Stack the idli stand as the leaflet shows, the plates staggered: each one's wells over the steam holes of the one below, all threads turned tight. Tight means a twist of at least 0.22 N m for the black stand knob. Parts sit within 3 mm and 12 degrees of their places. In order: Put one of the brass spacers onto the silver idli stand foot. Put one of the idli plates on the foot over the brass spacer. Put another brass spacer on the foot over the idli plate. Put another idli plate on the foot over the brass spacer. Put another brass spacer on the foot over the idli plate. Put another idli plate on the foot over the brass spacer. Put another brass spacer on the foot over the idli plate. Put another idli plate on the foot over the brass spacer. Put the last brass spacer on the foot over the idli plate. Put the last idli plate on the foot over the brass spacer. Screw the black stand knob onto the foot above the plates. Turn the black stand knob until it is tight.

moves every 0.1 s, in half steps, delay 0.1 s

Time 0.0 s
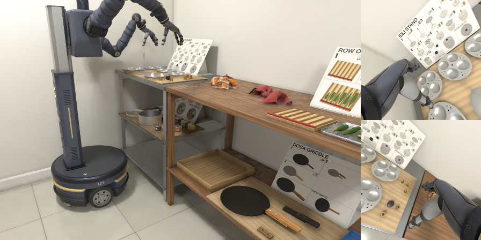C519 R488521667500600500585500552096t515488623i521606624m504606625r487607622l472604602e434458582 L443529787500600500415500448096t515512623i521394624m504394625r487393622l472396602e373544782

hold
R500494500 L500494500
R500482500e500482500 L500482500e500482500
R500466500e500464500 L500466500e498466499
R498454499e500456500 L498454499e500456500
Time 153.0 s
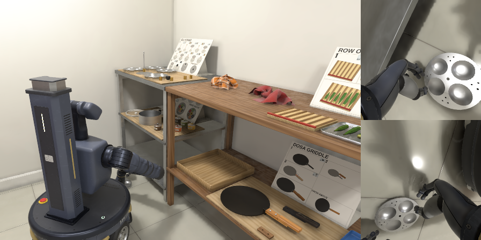C519 R397780662473564572498575434023t515528624i524566626m506566625r490540566l479539560e470713600 L394781706463593501410464476029t515475624i524431626m506431625r490460566l479461559e331716650

hold
hold
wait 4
R499498502
hold
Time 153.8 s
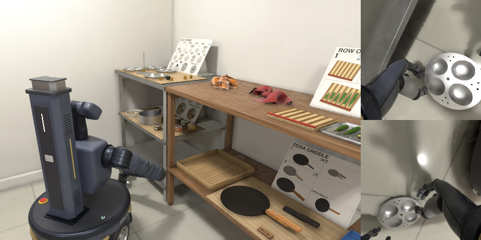C519 R398781662470559575499579438023t515528624i524566626m506566625r490540566l479539560e472714598 L394781706463593501410464476029t515475624i524431626m506431625r490460566l479461559e331716650

L499498502
hold
L500502500
L500514500
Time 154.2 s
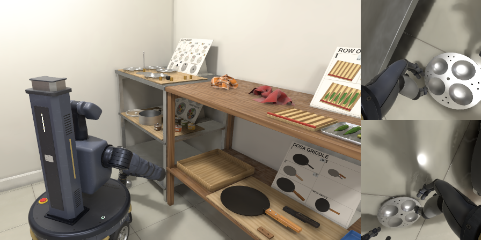C519 R398781663470559575499579438023t515528624i524566626m506566625r490540566l479539560e472714598 L394780706463593502410464476029t515475624i524431626m506431625r490460566l479461559e331715651

R501500498502498501500 L500524500
L500526500
R499500502500502500500 L500526500
R497506514 L500524500
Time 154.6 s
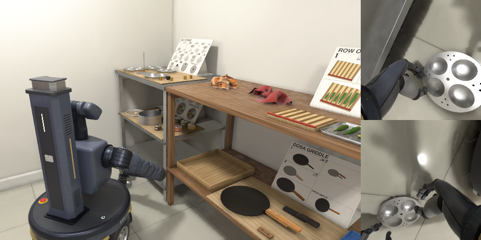C519 R398781662469558575499579439023t515528624i524566626m506566625r490540566l479539560e472714598 L394785706463593501410464476029t515475624i524431626m506431625r490460566l479461559e333716650

R493512525 L500522500502500501500
R488516532
R488518532 L497510497
R490516532 Li501497501
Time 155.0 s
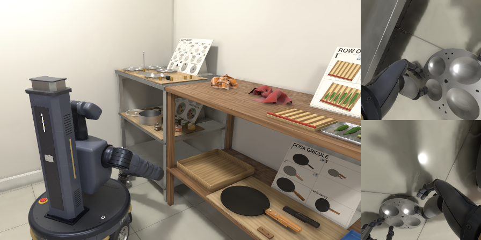C519 R397783667470558576498579438023t515528624i524566626m506566625r490540566l479539560e468714601 L395788707463593502410465476028t515475624i523433625m506431625r490460566l479461559e335716649

R491514529
R494508515 Li501496501
Li501495501
R500500500
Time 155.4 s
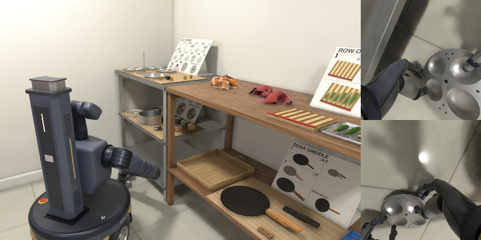C519 R395786673470558576498579438023t515528624i524566626m506566625r490540566l479539560e463715604 L395788707463593502410465476028t515475624i523434625m506431625r490460566l479461559e335716649

Li501494501
Rt500505500i500495500m500496500 Lt500496500i500500501m500504500
R502502501500496500500m500495500 Lt501491498i500503499m500504498
R504502501t500505500i500494500 L497506497499498502500t502478493i499510497m500510496r500500497l500500498
R504502501t500505500i500494500m500495500 Lt503469488i498516495m499515494l501500497
Rt500505500i500499500m500495500 L498504499500502500500t502478491i499511497m499511496r500500497
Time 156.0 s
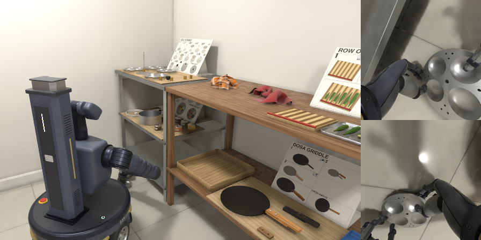C519 R395786673469558575499579439014t515532625i524561626m506562625r490540566l479539560e464715604 L395789706463593502410464475013t516465622i523438624m506436623r490460565l479461559e335716649

Rt500505500m500495500 L500500500500502500500t501492498i499505499m500505499r500500497l501499497
Rt500505500m500495500 Lt498520507i501492503m501490505r500500502l500500502
Rt500505500m500500499 Lr500500502l500500504
Rt500505500m500501500 Lr500501503
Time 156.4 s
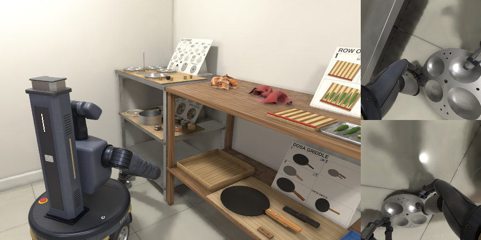C519 R395787673469558575499579439005t515538625i524560626m506557626r490540566l479539560e464715604 L394789706463593502410464476000t517454619i522443623m506444622r490460562l479460556e335716649

Rt500507497i499495498m500496498 Li501492502r500500502
Rt502521490i498487496m499487495r500500498l500501498 Lm500499500
Rt504532481i497482492m499481490r500500497l501500497 Li502491502
Rt505535479i497483493m498481490l501500497 Li502491502
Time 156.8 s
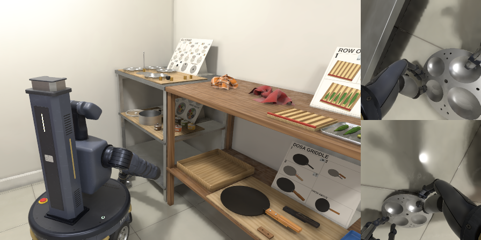C519 R395787673469558575499579439000t515542624i523557624m506556625r490540565l479539559e464715604 L394789706463593502410464476018t515471624i523439624m506436625r490460565l479460560e335716649

Rt505535479r500500497l501501497 Li502491502
Rt504529484i497489495m501486492r500500497l501501498 L497502501i501491502
Rt502525488i497490496m498487494l500500498 L493488508i501491502
Rr500500497l500500498 L488470519
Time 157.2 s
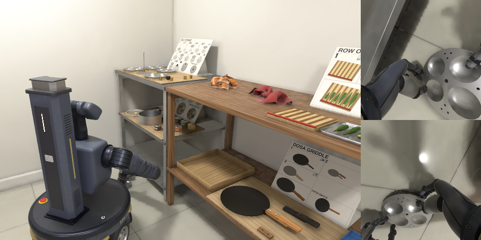C519 R395787673469558575499579438000t517543623i524555624m508555625r490540561l479540555e464715604 L394788707463593502410464476020t515471624i524436625m506435625r490460566l479460560e335716649

Rl500500498 L477446543i500499500
R500494500 L466426560i499504499
R500478500m501487493r500501498l500501498 L467406552i499506499
R500460500503500499500 L469394535
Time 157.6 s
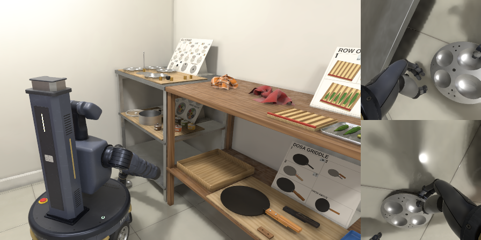C519 R395786673469558575499579438000t515542624i524555624m504554625r490540559l479540553e464714604 L389778715463593502410464476023t515471624i524431626m506435625r490460566l479460560e332711654

R494448500 L453408527
R487442501505500498500t502527486i497488495r500501499l500501499 L435438524
R473436503511502494500t503531483i497486494m502486492 L438474521
R460432504515502489500t503534480i497484493m501484491r499501499 L455500517
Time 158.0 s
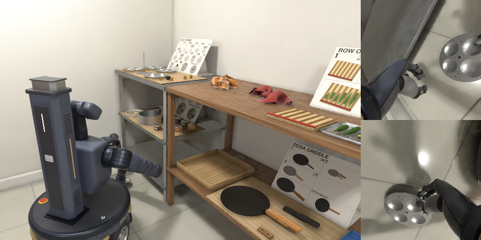C519 R394776673470557576501580440000t516542624i524556625m503553625r490541557l478541551e466711605 L379759722463593502410464476021t515471624i523435626m506435625r490460566l479460560e323705659

R449430504518500488500t504535479i497483492m502484490r499501499 L476508508
R449430504520500486500t503535479
R456440502517502489500r500501499
R468454500514500492500 L500500500
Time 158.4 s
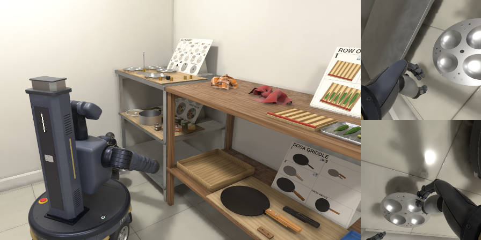C519 R384760674475550583508587451000t518543624i526555624m507554625r490542556l478542551e460707612 L373759724463593502410464476021t515471624i523435626m506435625r490460566l479460560e319705659

R481474499508500495500
R493490502
R499498502
hold
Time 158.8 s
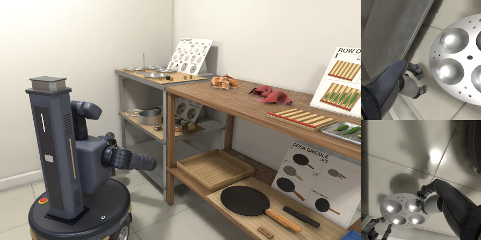C519 R379754674478546586511589456000t518543624i526555624m508554625r490543556l478542551e456706615 L373759724463593502410464476021t515471624i523435626m506435625r490460566l479460560e319705659

hold
R500498500 L500498500
R500494500e501492503 L500494500e500494500
R500486500e501484503 L500486500e500488500
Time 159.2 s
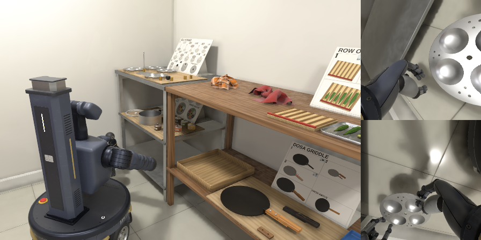C519 R379754674478546586511589456000t518543624i526555624m508554625r490543556l478542551e456706615 L373759724463593502410464476021t515471624i523435626m506435625r490460566l479460560e319705659

R500480500e500480500 L500480500e501480498
R500474500e501474498 L500474500e501474498
R500468500e500468500 L500468500e500468500
R500462500e500464500 L500464500e500464500
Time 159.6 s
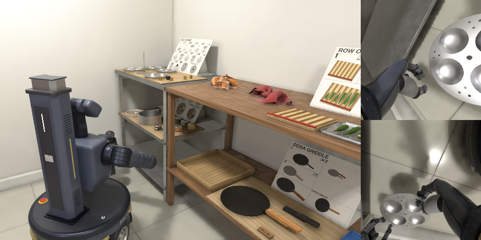C519 R379750674478546586511589456000t518543624i526555624m508554625r490543556l478542551e456701615 L373754724463593502410464476021t515471624i523435626m506435625r490460566l479460560e319701659

R500458500e500460500 L500458500e500460500
R500452500t501534480e502456501 L500450500e499458502
R500452500e501458503 L500450500e497458501
R500454500e500460500 L500456500e497460501
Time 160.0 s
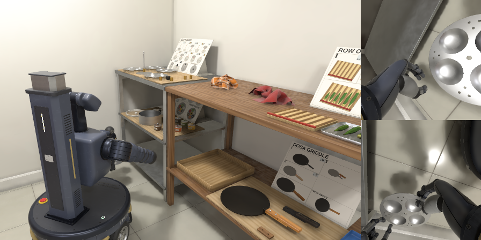C519 R379740674477546586511589456000t518543624i526555624m508554625r490543556l478542551e456692615 L373745724462593502410464476021t515471624i523435626m506435625r490460566l479460560e319692659

R501460498e500462500 L500462500e500462500
R501462498e500462500 L500462500e500462500
R500462500e500462500 L500460500e500462500
R500462500e500462500 L500462500e500462500
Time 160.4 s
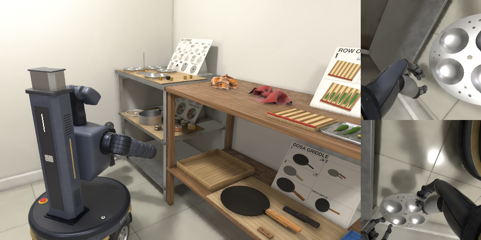C519 R379731674478546586511589456000t517542624i526555624m508554625r490543556l478542551e457683616 L373736724463593502410464476021t515471624i523435626m506435625r490460566l479460560e319683659

R500464500e500464500 L500464500e501462498
R500462500e500462500 L500462500e500462500
R500460500e500462500 L501462498e500462500
R500460500e500462500 L500462500e500462500
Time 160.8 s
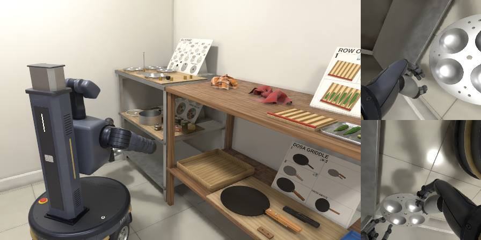C519 R379723674478546586511589456000t518542624i526555624m508554625r490543556l478542551e457675616 L373727724463593502410464476021t515471624i523435626m506435625r490460566l479460560e319675659

R500462500e500464500 L500462500e500462500
R500462500e500464500 L500462500e500462500
R500462500e500462500 L500462500e501462498
R500462500e500462500 L500462500e501462498
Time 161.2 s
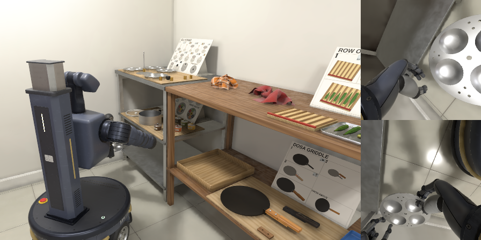C519 R379714674478546586511589456000t518542624i526555624m508554625r490543556l478542551e456666616 L373719724463593502410464476021t515471624i523435626m506435625r490460566l479460560e319666659

R501462498e500462500 L500462500e500462500
R501460498e500462500 L500460500e500462500
R500460500e500462500 L500460500e500462500
R500460500e500462500 L501460498e500462500
